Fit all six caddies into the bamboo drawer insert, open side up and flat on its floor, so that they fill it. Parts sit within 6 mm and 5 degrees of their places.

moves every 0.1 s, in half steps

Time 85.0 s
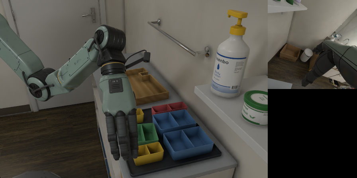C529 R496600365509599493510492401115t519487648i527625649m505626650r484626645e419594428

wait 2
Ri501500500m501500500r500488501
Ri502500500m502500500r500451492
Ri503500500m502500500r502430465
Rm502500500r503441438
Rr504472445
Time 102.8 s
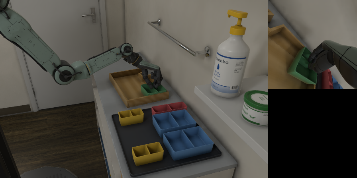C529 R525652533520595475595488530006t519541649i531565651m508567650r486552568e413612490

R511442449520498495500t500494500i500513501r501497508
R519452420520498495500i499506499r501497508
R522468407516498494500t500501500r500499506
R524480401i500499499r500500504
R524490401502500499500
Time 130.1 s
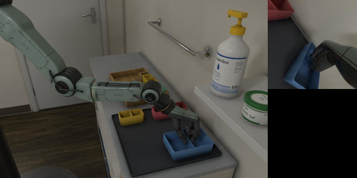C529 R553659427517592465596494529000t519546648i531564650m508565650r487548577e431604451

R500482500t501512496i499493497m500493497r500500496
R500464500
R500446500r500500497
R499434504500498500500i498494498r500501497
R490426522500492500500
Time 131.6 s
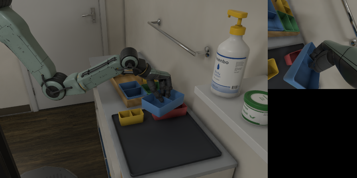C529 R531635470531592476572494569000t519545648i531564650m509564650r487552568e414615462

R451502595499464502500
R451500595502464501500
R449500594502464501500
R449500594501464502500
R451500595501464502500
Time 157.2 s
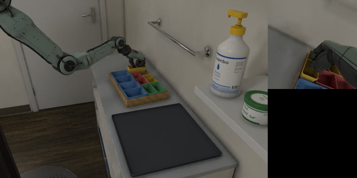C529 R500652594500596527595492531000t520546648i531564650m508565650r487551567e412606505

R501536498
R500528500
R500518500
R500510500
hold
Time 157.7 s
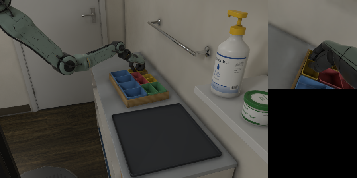C529 R500659594500596527595492531000t520546648i531563650m508565650r487551567e412607505

hold
Rt501506499i499497499m500497499
R500500500t499500500i500499500m500499500
R500498500t500499500i500501500m500501500
R500496500
R500484500t500499500i500501500m500501500
R500468500i500502500m500501500
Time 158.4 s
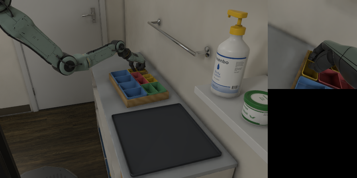C529 R500656594500596527595492530004t519543649i531565650m508566650r487551567e412607505

R499446498t500495500i500505500m500505500r500500501
R495426495t500492500i500510500m500509500r500498506
R485414486t500494500r500497508
R475412477r500497508
R469426469r500499506
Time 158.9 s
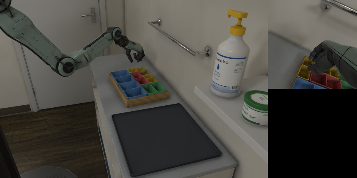C529 R496635590501596527595491530020t519537649i531575650m508575650r487548576e411608503

R469440467r500500504
R475458475
R484474483
R492488492r500500501
R499496498t500501500
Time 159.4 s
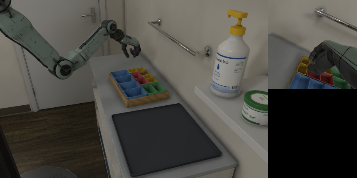C529 R491627585500596527595491530020t519536649i531575650m508575650r487548579e408610501

hold
hold
hold
hold
hold
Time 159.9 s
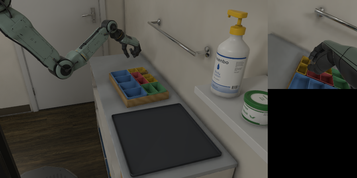C529 R492627585500596527595492530019t519537649i531575650m508575650r487548580e409610501

hold
hold
hold
hold
hold
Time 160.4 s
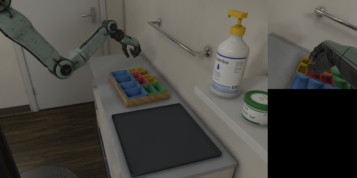C529 R492627585500596527595492530019t519537649i531575650m508575650r487548580e409610501

done
